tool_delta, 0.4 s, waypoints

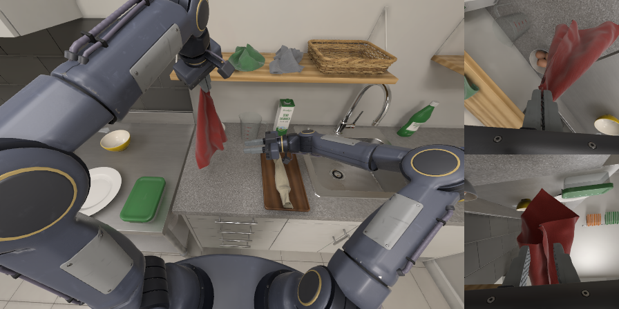R 60 480 472, -95 27 14, -15 0 -99, 30. L -76 231 475, 2 84 54, -69 40 -61, 2. Base. Head 3 48. Camera 693, 0 74 67, 100 0 0

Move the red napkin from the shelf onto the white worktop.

R502487508490493497497 L499501499499502469502 B500500500
